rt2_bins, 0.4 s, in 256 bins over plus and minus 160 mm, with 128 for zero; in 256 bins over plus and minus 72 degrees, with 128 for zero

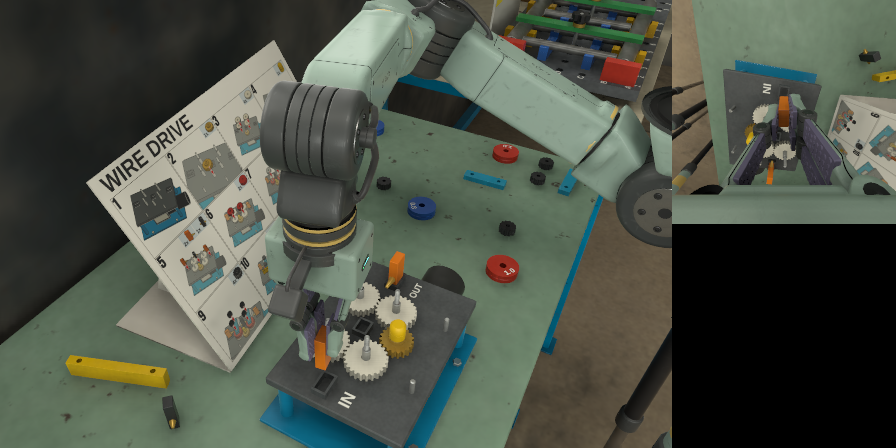R 502 378 988, 0 0 -100, 99 16 0, 11. Base. Camera 300 706 1467, 38 -66 -65, -87 -49 0

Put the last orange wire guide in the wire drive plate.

0 127 130 113 127 128 115 255 128 128 128
